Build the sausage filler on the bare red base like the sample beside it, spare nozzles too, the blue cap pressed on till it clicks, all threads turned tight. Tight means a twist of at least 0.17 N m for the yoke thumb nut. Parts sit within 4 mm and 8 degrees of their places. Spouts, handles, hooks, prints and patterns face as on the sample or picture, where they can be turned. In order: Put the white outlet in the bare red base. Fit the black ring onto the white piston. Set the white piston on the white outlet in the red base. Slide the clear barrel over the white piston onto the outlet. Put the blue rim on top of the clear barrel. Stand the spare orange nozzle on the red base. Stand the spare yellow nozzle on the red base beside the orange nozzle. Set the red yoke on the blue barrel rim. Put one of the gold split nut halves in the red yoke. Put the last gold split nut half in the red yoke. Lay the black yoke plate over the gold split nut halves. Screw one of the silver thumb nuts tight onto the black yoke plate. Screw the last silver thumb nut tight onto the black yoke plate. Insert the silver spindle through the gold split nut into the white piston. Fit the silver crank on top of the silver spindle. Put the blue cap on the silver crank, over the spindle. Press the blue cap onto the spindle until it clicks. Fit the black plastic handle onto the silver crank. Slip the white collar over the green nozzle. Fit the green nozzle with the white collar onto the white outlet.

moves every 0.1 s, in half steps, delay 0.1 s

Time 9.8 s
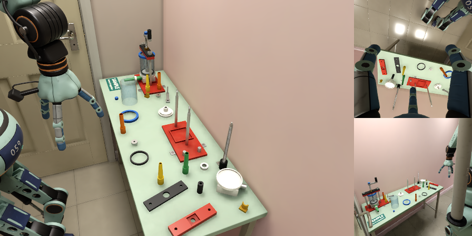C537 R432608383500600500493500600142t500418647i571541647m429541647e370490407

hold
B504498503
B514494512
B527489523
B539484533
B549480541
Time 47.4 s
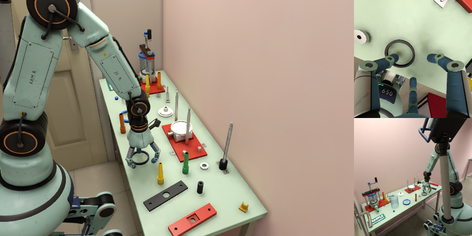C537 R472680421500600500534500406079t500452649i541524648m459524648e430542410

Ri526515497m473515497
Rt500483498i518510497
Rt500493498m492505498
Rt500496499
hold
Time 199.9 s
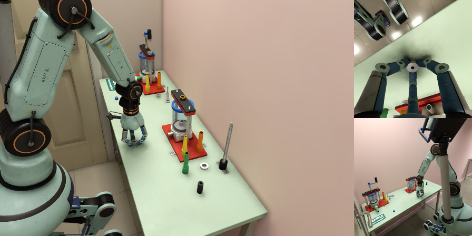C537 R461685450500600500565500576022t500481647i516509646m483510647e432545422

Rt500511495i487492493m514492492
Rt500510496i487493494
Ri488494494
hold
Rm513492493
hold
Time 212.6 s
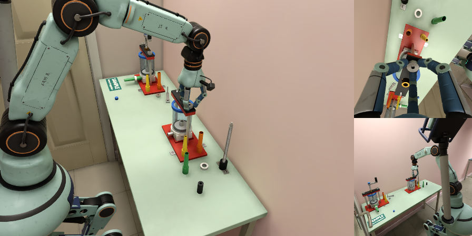C537 R516636447499600500401499485022t500481647i517510647m483510647e439547416

Rt500512494i487492492m514492492
R500500500500524500500t500511495i487492493
R500500500500568500500t500509497i490494495m511494495
R500498498500600500500t500507497i492495496m508496496
R500498498498610500500i491495496m509495496
R500500500498612500500t500509496i490494495m511494495
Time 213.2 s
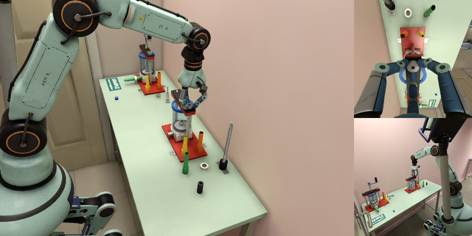C537 R516636447499600500407499538021t500482646i516509646m484509646e439547416

R498500500500612500500t500510495i488493494m513493493
R498500500500612500500
R498500500498612500500
R498500500498610500500
R498498500500612500500
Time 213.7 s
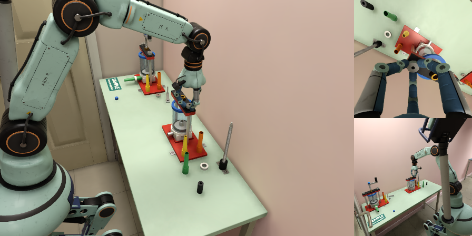C537 R516636447499600499486501599020t500482646i516509646m484509646e439547416

R498498500500612500500
R498500500500612500500
R498500500498610500500
R500498500498612500500
R500498502500614500500
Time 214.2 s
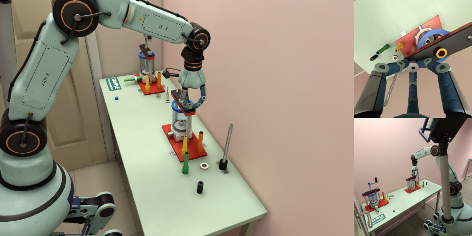C537 R516636446499600499579501562020t500482646i516510646m484509646e439547416

R500500502500610500500
R500500500500610500500
R500498502498610500500
R500498502498612500500
R500500500500612498500
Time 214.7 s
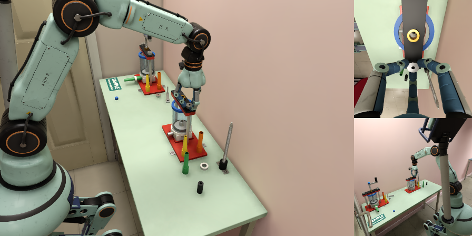C537 R516636447498600499593501464020t500482646i516509646m484509646e439548416

R500500500500612498500
R500498500500610500500
R500498500498612500500
R500500500498612500500
R500500500500614500500
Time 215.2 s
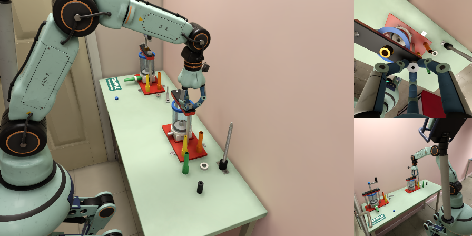C537 R515636447499600499516499401020t500482646i516509646m484509646e439547416

R500498500500612500500
R500498500498612500500
R500500500498612500500
R500500500500586500500
R500498498500542500500
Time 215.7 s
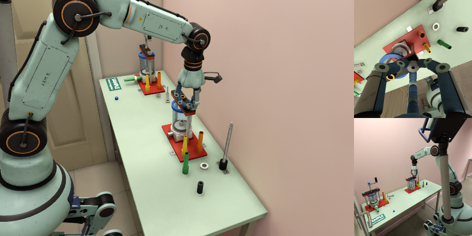C537 R515636447499600500424499435020t500482646i516509646m484509646e439548416

Rt500508497i489494495m511495496
Rt500507497i491494495m509496496
Rt500508497i489494495m511495495
R500500500t500505498i495497497m506497497
Rt500501500i499500500m500500499
Rt500498500i502501500m498501500
Rt500497500i503502500m497502500
Rm498501500
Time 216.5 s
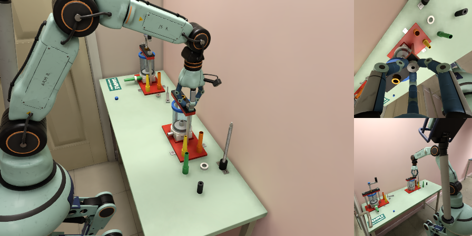C537 R516636447499600500418499443025t500479647i518510646m482510646e439548416

hold
Rt500499500m499501500
Rt500499500i501500500m499501500
R500500500500476500500t500498500m499501500
R500500500500432500500
R500500500500400500500
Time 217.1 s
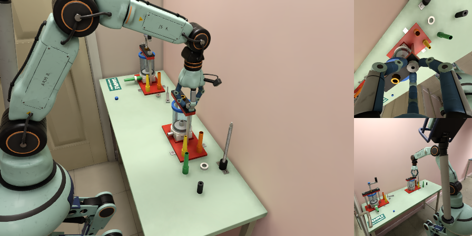C537 R516636447499600500426499432030t500477646i520511646m480512646e439548416

R500500500502390500500
R500500500502388500500
R500500500500390500500
R500500500500390500500
R500500500502388500500
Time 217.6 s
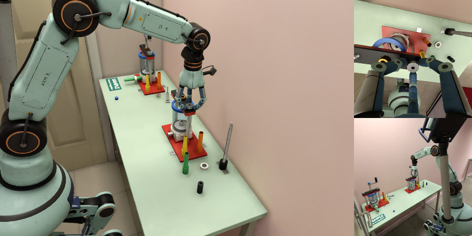C537 R516636447499600499519499402030t500476646i520511646m480512646e439547416

R500500500502388500500
R500500500500388500500
R500500500500386500500
R500500500500388502500
R500500500500388502500
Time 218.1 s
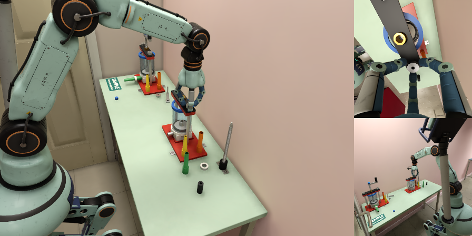C537 R516636447499600500594501467030t500476646i520511646m480512646e439547416

R500500500502388500500
R500500500502388500500
R500500500500388500500
R500500500500388500500
R500500500500390500500
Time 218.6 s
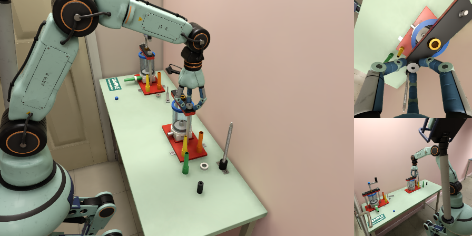C537 R516636447499600500576501565030t500476646i520511646m480512646e439547416

R500500500500390500500
R500500500500388502500
R500500500500388502500
R500500500502386500500
R500500500502390500500
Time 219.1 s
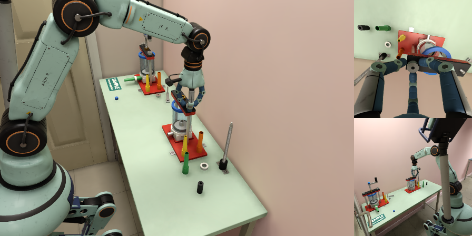C537 R516636447499600499482500598030t500476646i520511646m480512646e439547416

R500500500500388500500
R500500500500388500500
R500500500500388500500
R500500500502390500500
R500500500502390500500
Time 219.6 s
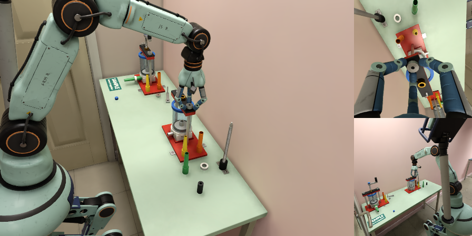C537 R516636447499600499406499534030t500476646i520511646m480512646e439547416

R500500500500412500500
R500500500500456500500
hold
hold
Rt500505500i497498500m504498500
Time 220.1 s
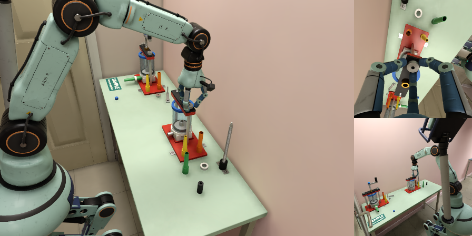C537 R516636447499600500401499485030t500476646i520511646m480512646e439547416

hold
Rm504498500
Rt500505500i496498500m504497500
Rt500501500i500501500m500499500
Rt500504498i495497498m505497497
R500500500t500508496i490494495m510494494
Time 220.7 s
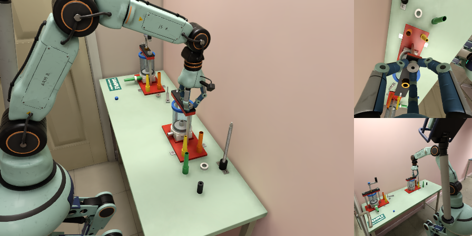C537 R516636447499600500401499485022t500481646i517510646m484510646e439547416

Rt500511495i486492493m514492493
R500500500500524500500i487493493
R500498500500570500500m512493494
R500498500498600500500m512492494
R500498500498610500500i488493494
R500498500500612500500
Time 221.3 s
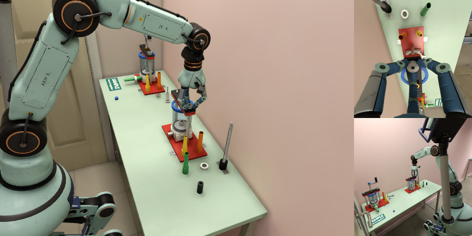C537 R516636447499600499412499548020t500482646i516509646m485510646e439548416

R500498500500612500500
R500500500498614500500
R500500500498612500500
R500498500498610500500
R500498500500610500500
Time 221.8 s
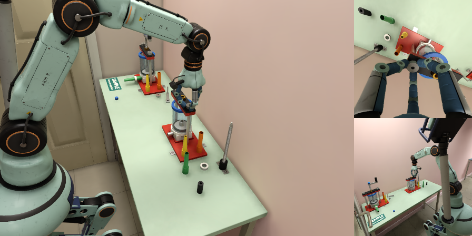C537 R516636447499600499496501600020t500482646i516509646m485510646e439548416

R500500500500612500500
R498498500500612500500
R498498500498610500500
R500500500498610500500
R500500500500612500500m511491493
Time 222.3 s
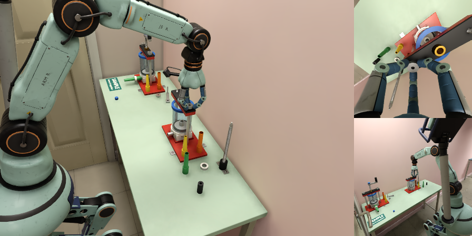C537 R516636447499600499585501553020t500482646i516509646m485510646e439548416

R498498500500610500500
R498498500498612500500
R500500500498612500500
R500500500500610498500
R498498500500614498500
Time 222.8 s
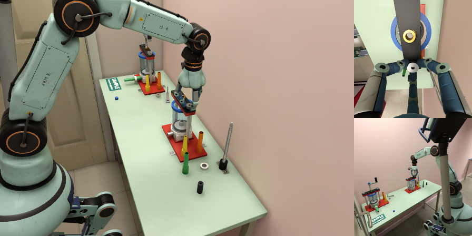C537 R516636447499600500589501454020t500482646i516509646m485509646e439548416

R498498500500612500500
R500500500500612500500
R500498500498610500500
R500498500498610500500
R500500500500610500500
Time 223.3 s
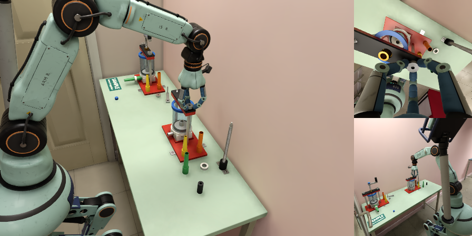C537 R516636447499600499505499400020t500482646i516509646m485509646e439548416

R500498500500612500500
R500498500498612500500
R500500500498612500500
R500498500500586500500
R500498500500540500500
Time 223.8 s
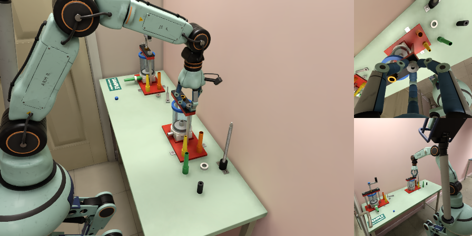C537 R516636447498600500420499439020t500482646i516509646m485509646e439548416

hold
hold
R500498500500500500500
hold
Rt500505498i494496497m506495497
Rt500501500i499500500m501500500
Rt500498500i502501500m498501500
Rt500496500i503502500m497502500
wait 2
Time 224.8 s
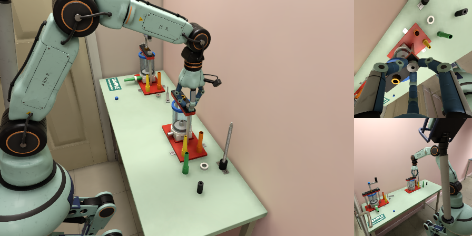C537 R516636447499600500418499443027t500478647i519511646m482511646e439548416

Rm498501500
Rt500499500
R500502500500476500500i501501500
R500502500500432500500m499500500
R500500500500400500500
R500500500502390500500
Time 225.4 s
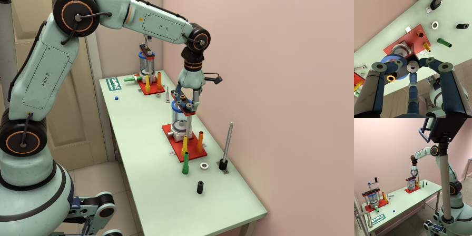C537 R516636447499600499449499414031t500476647i520512646m480512646e439548416

R500500500502388500500
R500500500500388500500
R500500500500388500500
R500500500502390500500
R500500500502390500500
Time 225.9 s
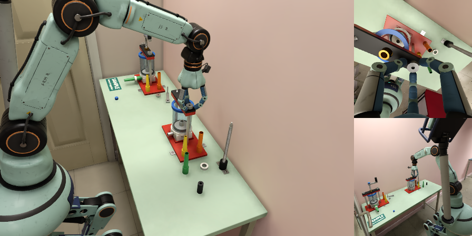C537 R516636447499600500549500413031t500476647i521512646m480512646e439547416

R500500500500388500500
R500500500500390500500
R500500500500388502500
R500500500500388502500
R500500500502388500500
